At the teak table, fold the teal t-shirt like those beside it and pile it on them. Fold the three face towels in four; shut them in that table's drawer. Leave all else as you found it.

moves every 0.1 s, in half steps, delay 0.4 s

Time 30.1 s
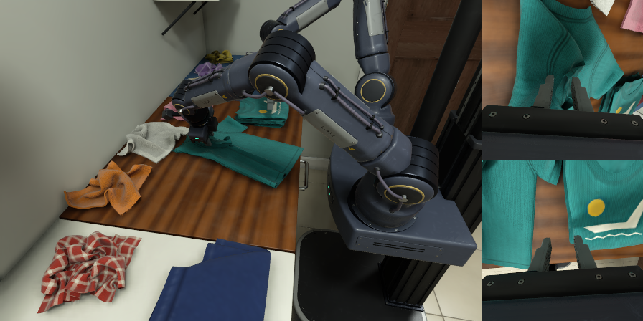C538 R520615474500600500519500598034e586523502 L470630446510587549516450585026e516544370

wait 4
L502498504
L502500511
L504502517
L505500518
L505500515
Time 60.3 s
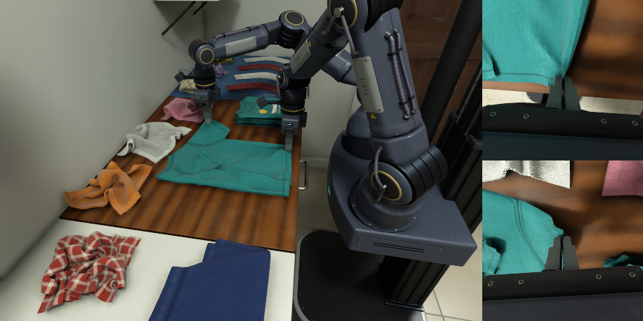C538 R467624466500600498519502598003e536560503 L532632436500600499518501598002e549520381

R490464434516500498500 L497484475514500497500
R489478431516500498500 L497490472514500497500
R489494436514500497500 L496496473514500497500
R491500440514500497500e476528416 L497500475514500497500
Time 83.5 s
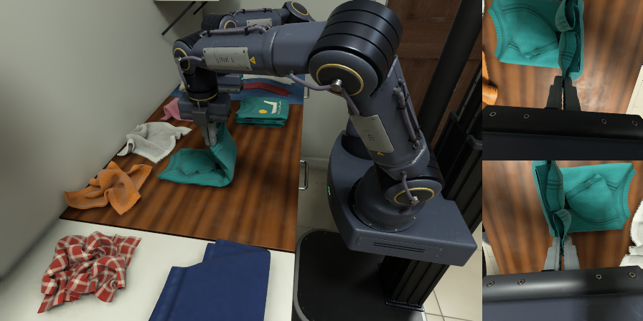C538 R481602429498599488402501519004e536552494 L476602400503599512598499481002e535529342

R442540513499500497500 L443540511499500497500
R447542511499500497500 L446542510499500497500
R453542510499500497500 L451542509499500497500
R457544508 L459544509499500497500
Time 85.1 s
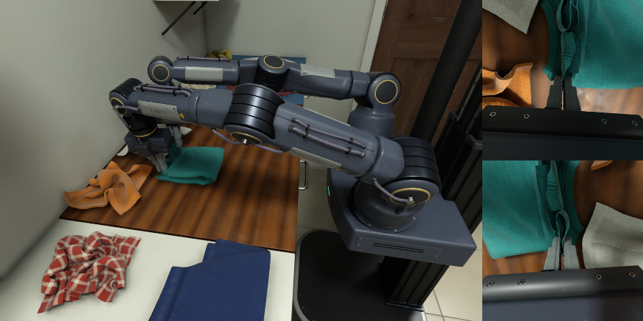C538 R445628435506599486402509518004e518581459 L440628406511599510598491481002e504563365

R516514501 L508514498
R519514500 L508516498
R517512499500500500510 L508512498500500500510
R510506499500500500508 L507506500
hold
R504498500
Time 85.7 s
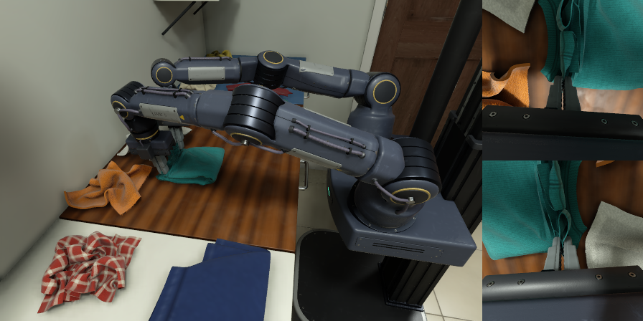C538 R447630435506599486402509518004e518580465 L441631406511599510598491481002e504563364

R504500500500500500508 L502498501500500500510
R502496501499500502500 L500496500501500503500
R499494502500500504500 L497494501
R494490501502500508500 L494490501502500508500
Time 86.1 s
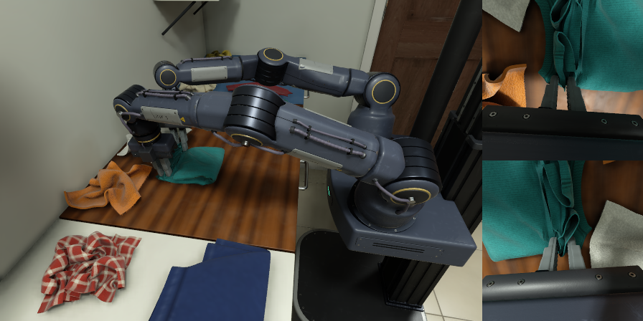C538 R448632435506599486402508518014e519579470 L442632406511599510598491481012e504563363

R491490503502500511500 L491488503503500514500
R485488505504500517500 L483488504504498517500
R480488506505502522500e504494527 L478490505504498519500
R475490505504502524500e505492525 L475488505505498525500
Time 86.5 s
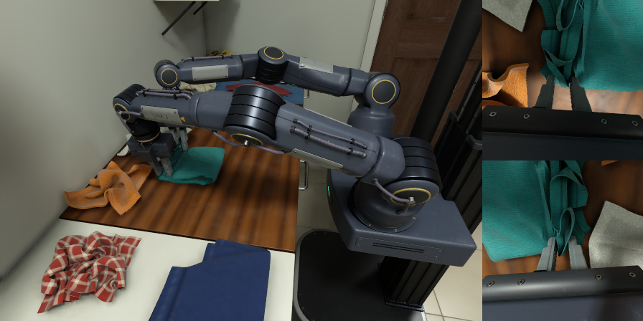C538 R448631435504599486402506518022e519578471 L441631406509599511598493481022e505563363

R472488506504502527500e506488523 L472486506504498527500
R478476505504502524500e508482517 L476476504504498524500
R485462505503500518503e510478511 L484464502504500519503
R504452505503500514500e510468514 L499456490504500512500
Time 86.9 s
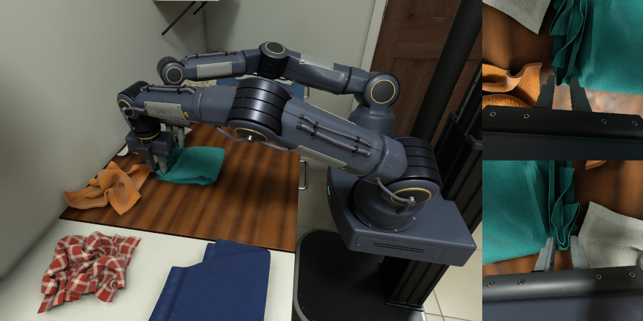C538 R443629436490599489402492519022e520576475 L437629407495599514598507482022e506559360

R524450504503502509507e516464522 L512452477505500503506
R537450502505502508500e520460525 L522448466506500502500
R543454499507500507505e524460525 L524448459508500503505
R552470493508500505500 L530454450
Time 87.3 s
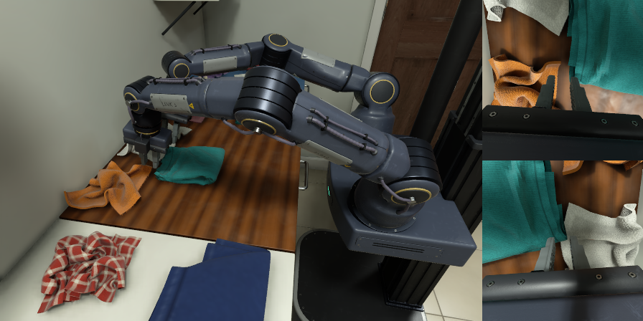C538 R439623437474596492405476519022e522571479 L432623407479596517596524483022e510553357

R556486486508502503504 L531460444503502495503
R561492480506502502500 L533464441503502492500
R564496475504500500503 L534468436501502491500
R567496470506500502500e515478503 L538472434501502491500
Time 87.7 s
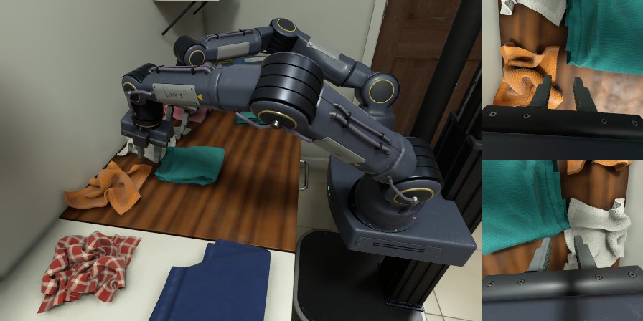C538 R447613437468595497407469519034e527562486 L436612399477595521595527485033e516546349

R565496466506502502503 L537480436501500491504
R562496464506502499500 L532488440500500493500
R554498468506500499500 L528492449500502496500
R532500483 L517494470
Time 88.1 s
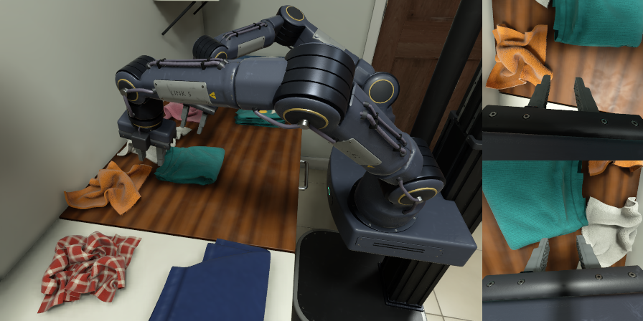C538 R460612432467594502407467518041e533554489 L443605385482596523596522484036e524540340

R512498496500500500500 L508498491499500497500
hold
hold
R514514485501498503500
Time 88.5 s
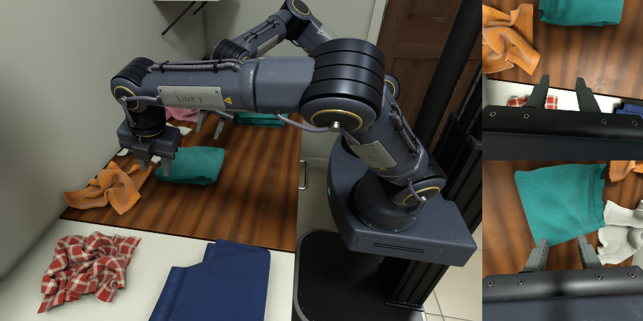C538 R472611425466594506408466517044e535549486 L450603373486596524597518483040e531537333

R526532471500494507500
R528544468501492510500e490510494
R523550472501492510500
R510556480500494507500 L502498501
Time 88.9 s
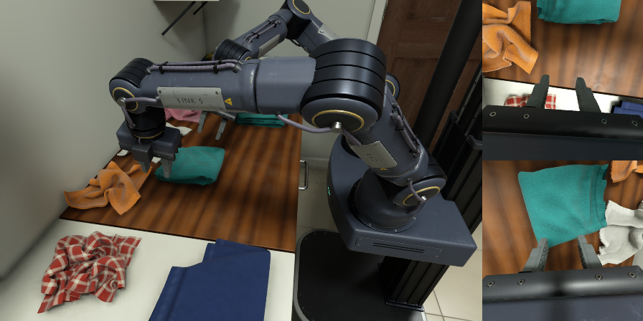C538 R474613424466594506408465517044e535549486 L450603373488596524597517484040e531537333

R503560488501496506500
R497554493
R497542498
R497528501
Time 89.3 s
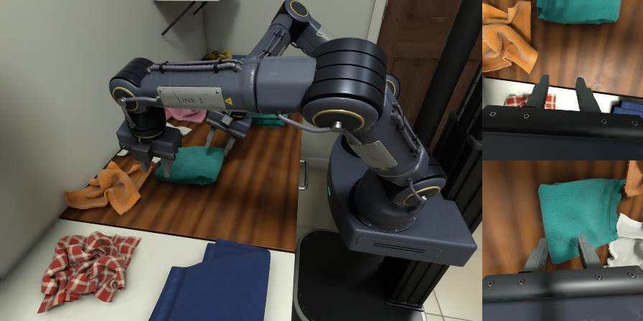C538 R478622418459591505410459512044e534550485 L450603373488596524597517484040e531537333

R499514502e491516503
hold
R501502503500500500503
R501502503500500500503
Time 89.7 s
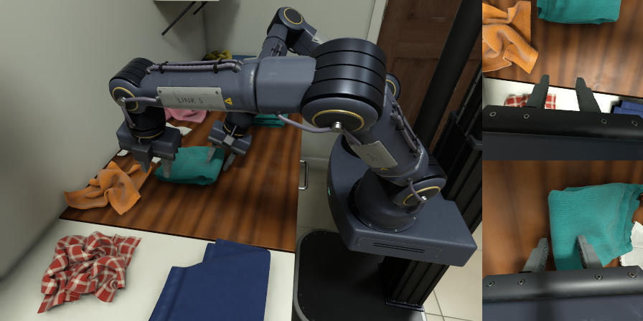C538 R477633416458591505410458511044e531554482 L450603373488596524597517484040e531537333

R501502503500500500496
L502498501
hold
hold
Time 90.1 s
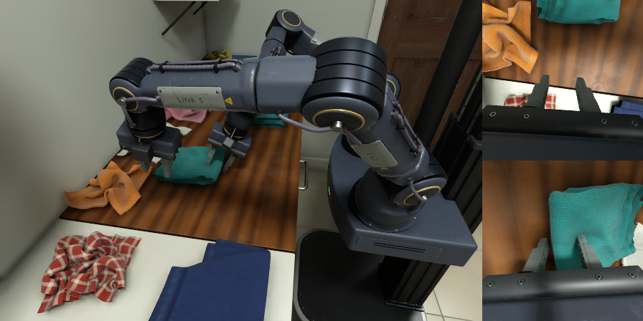C538 R477634416458591505410458511044e529556482 L450603373488596524597517484040e531537333

R499502502500500500494
hold
R496500502499500502492
R494502501
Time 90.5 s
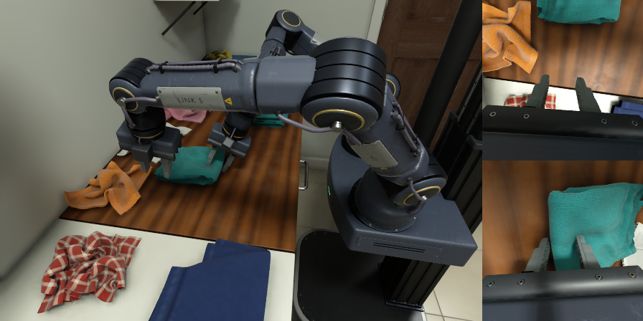C538 R477634416458591505410458511040e529556482 L450603373488596524597517484040e531537333

R496502502500500500494
R496502502
R496502502500500500494
R494502501
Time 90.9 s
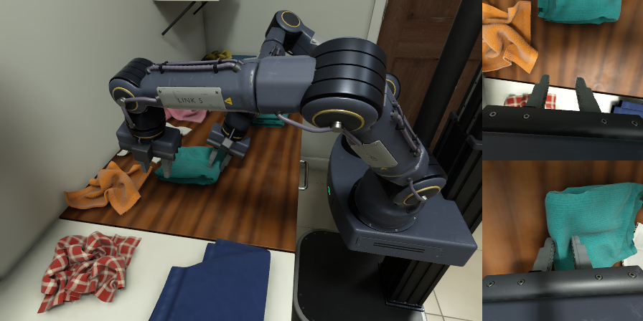C538 R476635417458591505410458511026e529556482 L450603373488596524597517484040e531537333

R496502502500500500494
R496502502
R496504502
R496504502
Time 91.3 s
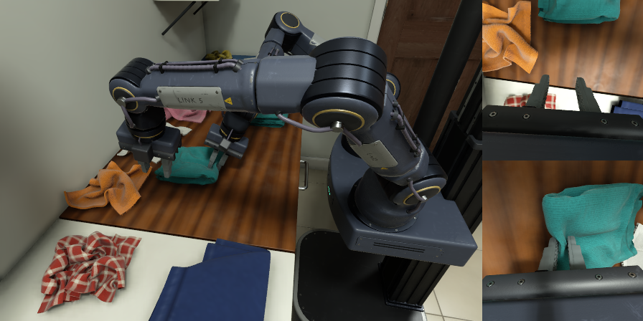C538 R475636417458591505410458511015e529557482 L450603373488596524597517484040e531537333

R496504502
hold
R499504502
hold
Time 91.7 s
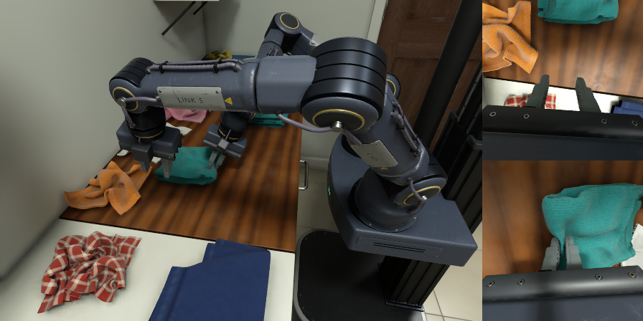C538 R473636417458591505410458511009e528558482 L450603373488596524597517484040e531537333

hold
hold
R502490501
R501474503501500498500
R501460503502500497500
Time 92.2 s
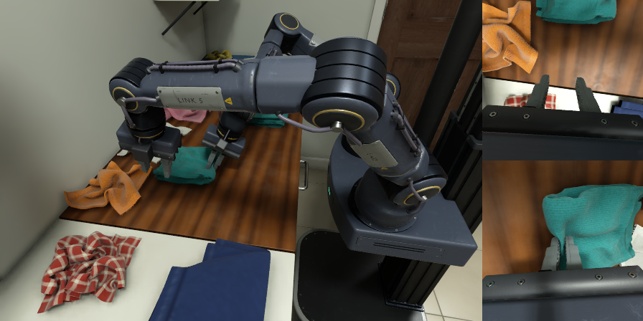C538 R473636417458591505410458511009e528558482 L450603373488596524597517484040e531537333

R501454503503500495495
R501452503502500494500
R500450504499502494500e506492502
R498446506500502493500e506494502
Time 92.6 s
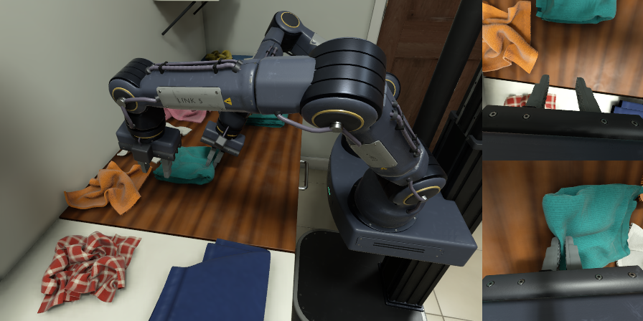C538 R473632417459591505409459511008e529557482 L450603373488596524597517484040e531537333

R497446508498502492500
R496444507497504491500
R495442508498504492500
R496440509498504492500
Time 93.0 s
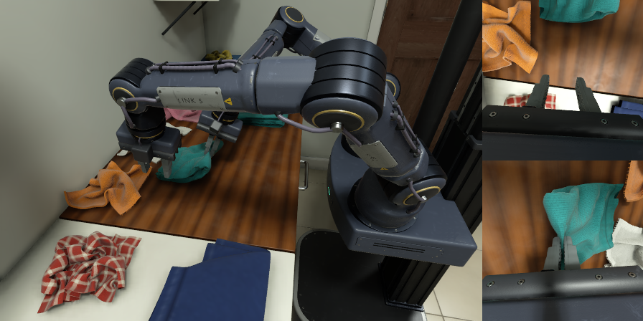C538 R472622418463593506408463511005e531553482 L450603373488596524597517484040e531537333

R502440511497504491500
R506436513497508491500
R509434515497510491500e505490496
R512434518495512492500
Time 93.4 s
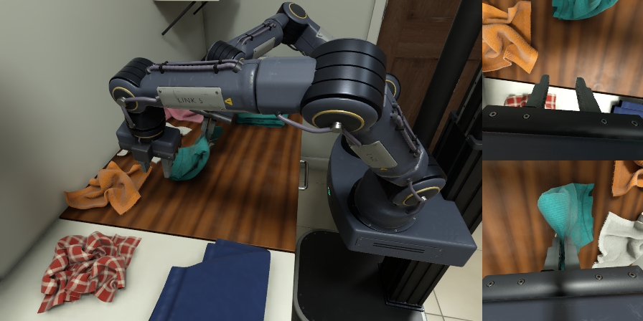C538 R471609419470595506406470514005e532551481 L450603373488596524597517484040e531537333

R515442521495514492500
R516450520495514492500
R516458522495516492500
R518466524494520494500
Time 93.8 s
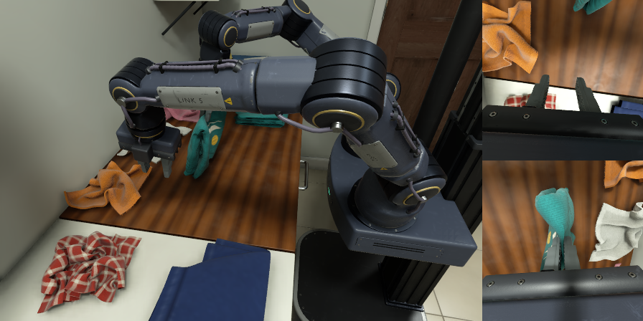C538 R472595422477597504405477520005e534548480 L450603373487596524597517484040e531537333

R521472523496526495500
R523474524496528495500
R522480521495524497500
R524484522495522497500
